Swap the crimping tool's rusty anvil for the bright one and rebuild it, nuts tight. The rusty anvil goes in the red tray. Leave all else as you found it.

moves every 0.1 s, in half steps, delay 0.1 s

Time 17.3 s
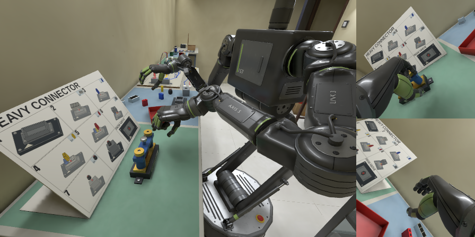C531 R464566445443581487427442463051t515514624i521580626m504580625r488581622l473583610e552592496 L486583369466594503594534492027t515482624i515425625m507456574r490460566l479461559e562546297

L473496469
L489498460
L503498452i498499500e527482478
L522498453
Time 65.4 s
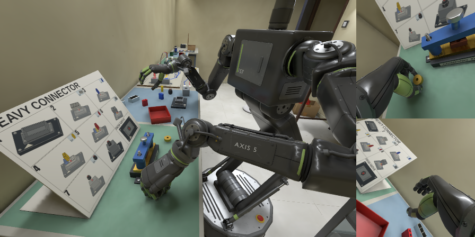C531 R464566444443581487427442463051t515514624i521580626m504580625r488581622l473583610e552592496 L489602320500600501594500534016t514474624i515431625m507455562r490457556l478458551e578544290

Lt501509500i500496500m500501506r500500504l501502505
Lt501508500i500498500m500500506r500501504l501504504
Lt500502500m500500506r500503504l501502504
Lt500499500m500501505r500503504l500500503
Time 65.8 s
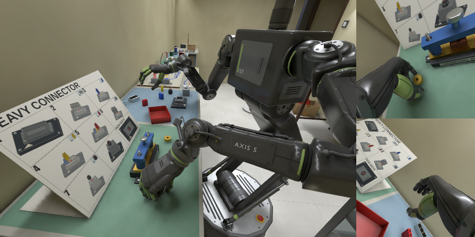C531 R464566444443581487427442463051t515514624i521580626m504580625r488581622l473583610e552592496 L489602320500600501594500534027t515483624i515426625m507456569r490458560l479461556e578544290

L503496501t500498500m500501504r500501504l500499503
L503484501r500500502l500500502
L500468500t500499500r500500502
L500460500
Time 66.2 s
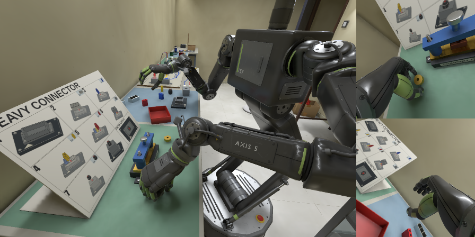C531 R464566444443581487427442463051t515514624i521580626m504580625r488581622l473583610e552592496 L489600320500600501594500534025t515481624i515426625m507457574r490460565l478460559e578544289

L500462500
L501474502
hold
L503498501
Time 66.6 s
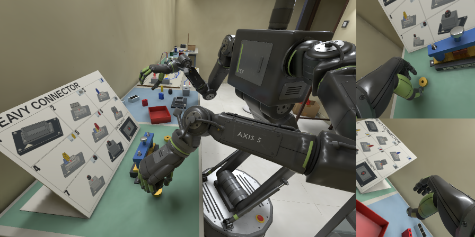C531 R464566444443581487427442463051t515514624i521580626m504580625r488581622l473583610e552592496 L489594320500600501594500534025t515481624i515426625m507457574r490460566l478461559e578541289

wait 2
Lt500503501i501496501m499500504
Lt500511502i503486502m499496521
Lt500522501i504477501m498479541
Lt500526498i506475498m500447544
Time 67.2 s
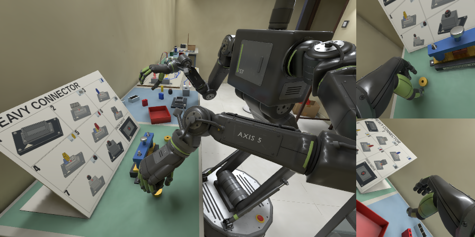C531 R464566444443581487427442463051t515514624i521580626m504580625r488581622l473583610e552592496 L489594320500600501594500534031t515485625i516420627m506457581r490460566l478461559e578541289

Lt500520497i506483497m499447528
Lm502460509
Lm501482500
hold
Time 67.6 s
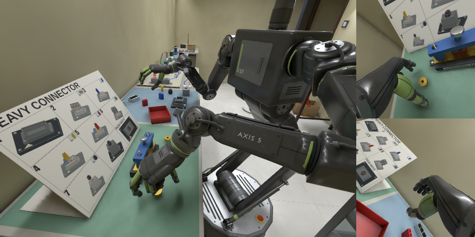C531 R464566444443581487427442463051t515514624i521580626m504580625r488581622l473583610e552592496 L489594320500600501594500534096t515511623i523395625m505401626r490460566l478461559e578541289

hold
hold
hold
L494474522500506500500t500496501i500503501m501503500
L483450544498510501500t500483502i500512501m501513501
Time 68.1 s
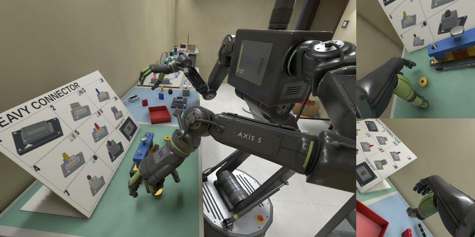C531 R464566444443581487427442463051t515514624i521580626m504580625r488581622l473583610e552592496 L489594320500600501594500534096t515512623i523395625m506394625r490460566l478461559e578541289

L477430557498514501500m500513500
L475422562500520500500t500487500i501510499m500512500e453474515
L472420569499524503500t500490500i501509500m500512500e450468517
L470428574499526503500t500488500i500511500m500512500
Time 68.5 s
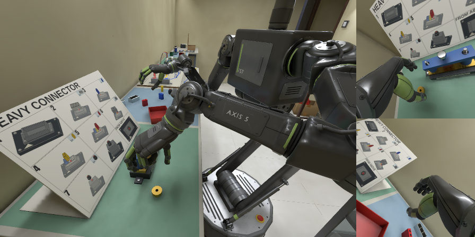C531 R464566444443581487427442463051t515514624i521580626m504580625r488581622l473583610e552592496 L484581331500600501597500523073t515496625i523408626m506408625r490460566l478461559e570538291

L470454581501532502500t500494500i500512500m500512500
L471482578501534502500t500497500i500509500m500505500
L478508558499528503500t500498500m500505500
L488524532499518503500t500497500i500502500
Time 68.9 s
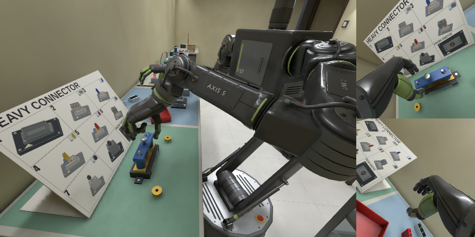C531 R464566444443581487427442463051t515514624i521580626m504580625r488581622l473583610e552592496 L477571348498600501600502500050t515487625i524422626m506421625r490460566l478461559e558535297

L499520510501508502500t500497500m500502500
Lt500497499i500502499m500502499
Lt500491499i499505499m500505499r500499498l501500499
Lt500499500i500499500m500499500r500500501l501500501
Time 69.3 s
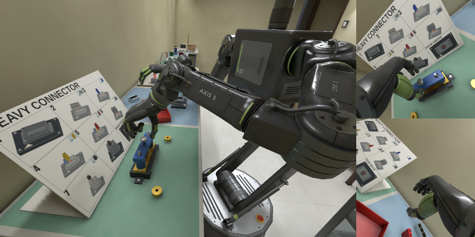C531 R464566444443581487427442463051t515514624i521580626m504580625r488581622l473583610e552592496 L475575352497600501600503492044t515483625i524424625m506424625r490460566l478461559e556537298

L501502502i500498500r500500501
L503524501l500500501
L504544503m500499500
L503548501
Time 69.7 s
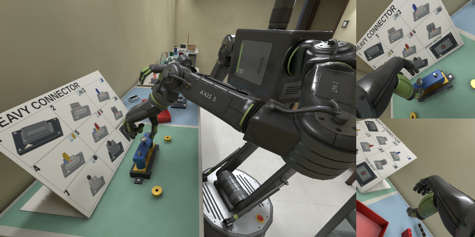C531 R464566444443581487427442463051t515514624i521580626m504580625r488581622l473583610e552592496 L475577352497600501600503492043t515482624i524424625m506424625r490460566l479461560e557538298

L503538501
L503520501
hold
hold
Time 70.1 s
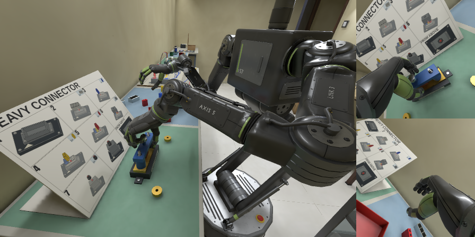C531 R464566444443581487427442463051t515514624i521580626m504580625r488581622l473583610e552592496 L475585352497600501600503492043t515482624i524424625m506423625r490460566l479461560e558542299

Lt500495500i500504500m500505500
hold
L502498499t500495500i500504500
Lt500495500i500504500m500505500
Li500504500
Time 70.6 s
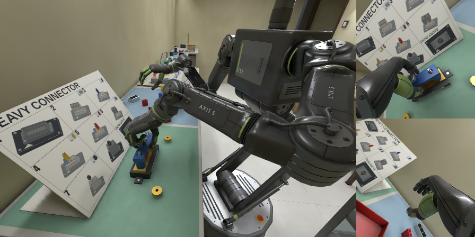C531 R464566444443581487427442463051t515514624i521580626m504580625r488581622l473583610e552592496 L475585352497600501600503492034t515477625i524428625m506428625r490460566l479461560e558542299

Lt500499500i500504500m500504500
Lt500501499i500504500m500499500
Lt500493498i500502499m500503499
Lt501479495i499507498m500509497r500500497l500500498
Lt503468489i498512496m499514494
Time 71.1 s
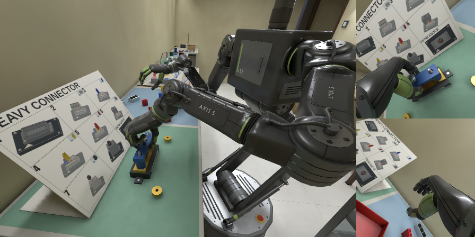C531 R464566444443581487427442463051t515514624i521580626m504580625r488581622l473583610e552592496 L475585352497600501600503492029t515475624i524432625m506432625r490460566l479461560e558542299

L503494501t503467488i498515496m499515494r500500497l501500497
L501474502i498516496m499516494r500500497
L500450500r500500497l501499498e494470494
L500434500r500500497l500500498
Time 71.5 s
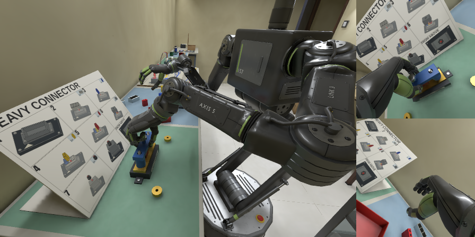C531 R464566444443581487427442463051t515514624i521580626m504580625r488581622l473583610e552592496 L475582352498600501600503492026t515473624i523432625m506432625r490460562l479461556e558542299

L502428499r500500497l500500498
L504432500
L511442499r500499497l500499498
L530468497
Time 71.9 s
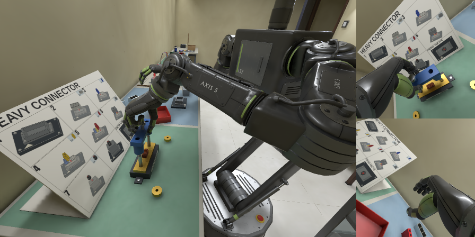C531 R464566444443581487427442463051t515514624i521580626m504580625r488581622l473583610e552592496 L475568352497600501600503492026t515473624i523432625m506432625r490460559l479460554e556534298

L553494493
L570524490r499499499l500499498
L575546490
L567564492502500499500
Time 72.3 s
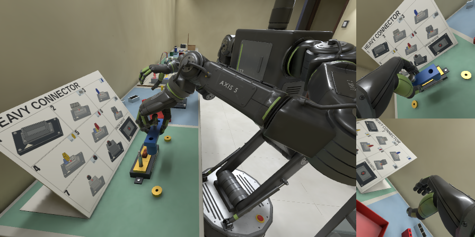C531 R464566444443581487427442463051t515514624i521580626m504580625r488581622l473583610e552592496 L487570351497600501600503492026t515473624i523432625m506432625r490459557l478459552e563534294

L553572496r500498499
L531568498e530522492
L514554501
L505528502500502500500
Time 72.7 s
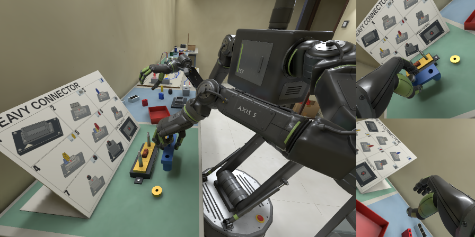C531 R464566444443581487427442463051t515514624i521580626m504580625r488581622l473583610e552592496 L497586350497600501600503492026t515473624i523432625m506432625r490457556l478459551e573540290

hold
hold
hold
hold
L500508500
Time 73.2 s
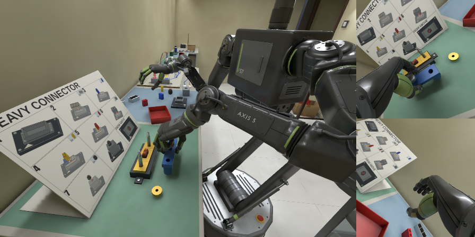C531 R464566444443581487427442463051t515514624i521580626m504580625r488581622l473583610e552592496 L497588350497600501600503491026t515473624i523432625m506432625r490457556l478459551e574542290

L501518502
L503522501
L503522501t502475492i499512497m500512496
L501512502t501491498i500504499m500504499
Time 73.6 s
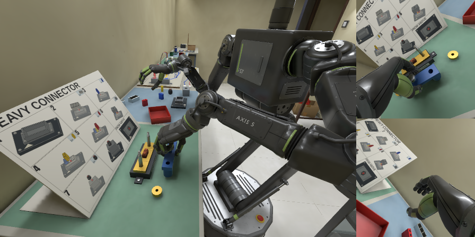C531 R464566444443581487427442463051t515514624i521580626m504580625r488581622l473583610e552592496 L497592350497600501600503491026t515473624i523432625m506432625r490457556l478459551e574543291

Lt500501500i500499500m500499500
Lt500503500i500497500m500497500
Lt500504500i500495500m500495500
Lt500508500i500492500m500492500r500502503l500500503
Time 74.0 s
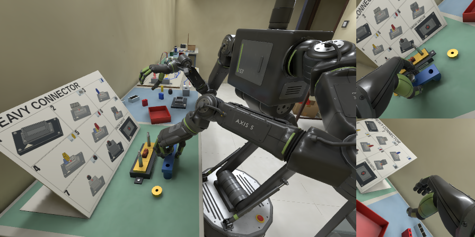C531 R464566444443581487427442463051t515514624i521580626m504580625r488581622l473583610e552592496 L497594350497600501600503491030t515476624i523430625m506430625r490457556l478459551e574544291

Lt500506500i500496500m500496500r500503504l500501503
Lr500501505l501502506
Lr500501503l500501503
Lt500499500l500500503
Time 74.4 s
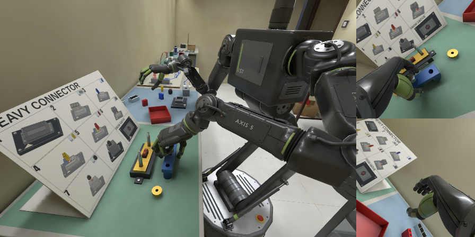C531 R464566444443581487427442463051t515514624i521580626m504580625r488581622l473583610e552592496 L497594350497600501600503491043t515482624i523424625m506424625r490459560l478460555e574544291

Lr500500502l500500502
Lr500500502
L503494501r500500502
L503476501r500500502l501500501
L500454500r500500502
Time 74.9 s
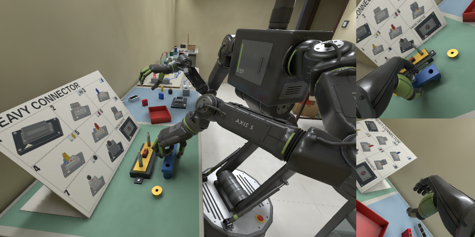C531 R464566444443581487427442463051t515514624i521580626m504580625r488581622l473583610e552592496 L497594350497600501600503491042t515481624i523425625m506424625r490460563l478460558e574544291

L496436500r500500502
L489430501t500503500i500497500m500497500l500501501
L466440505
L439458509e447482520
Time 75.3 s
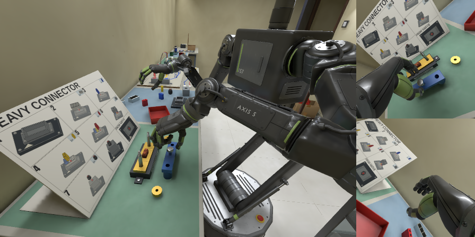C531 R464566444443581487427442463051t515514624i521580626m504580625r488581622l473583610e552592496 L495582350497600501600503491043t515482624i523424625m506424625r490460566l479461559e572539290

L420490513e438496533
L418520514498498501500e443510537
L441540510
L471544505
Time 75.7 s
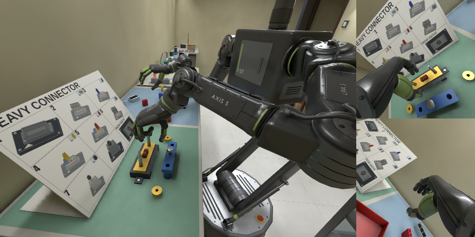C531 R464566444443581487427442463051t515514624i521580626m504580625r488581622l473583610e552592496 L479579352498600501600502492047t515484624i523422625m506422625r490460566l478461560e560538296

L490528503
L500508500
hold
hold
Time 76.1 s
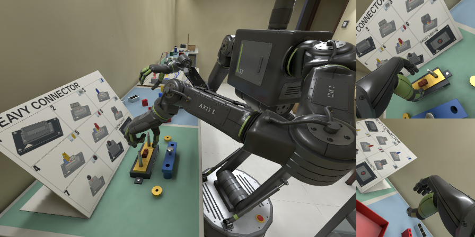C531 R464566444443581487427442463051t515514624i521580626m504580625r488581622l473583610e552592496 L475585353497600501600503492047t515484624i523422625m506422625r490460566l478461560e558541299

L500516500
L500534500500502500500
L500540500
L503536501
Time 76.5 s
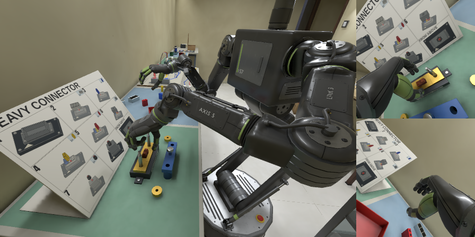C531 R464566444443581487427442463051t515514624i521580626m504580625r488581622l473583610e552592496 L475589353497600501600503492047t515484624i523422625m506422625r490460566l478461560e558543299

L503530501
L503524501
L503512501
hold
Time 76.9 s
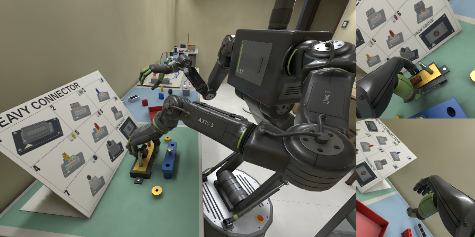C531 R464566444443581487427442463051t515514624i521580626m504580625r488581622l473583610e552592496 L475596353497600501600503491047t515484624i523422625m506422625r490460566l479461560e559547300

hold
Lt500494500i500505500m500505500
hold
Li500505500m500505500
Lt501500500i500505500m500505500
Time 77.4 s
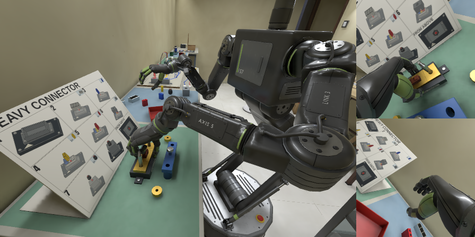C531 R464566444443581487427442463051t515514624i521580626m504580625r488581622l473583610e552592496 L475596353497600501600503491042t515483625i523425625m506425625r490460566l479461560e559547300

Lt500498500i500501500m500501500
Lt501484497i499506499m500506498r500500499l500500499
Lt503469492i499513497m499512496r500500497l501500497
Lt504460486i498518494m499517493
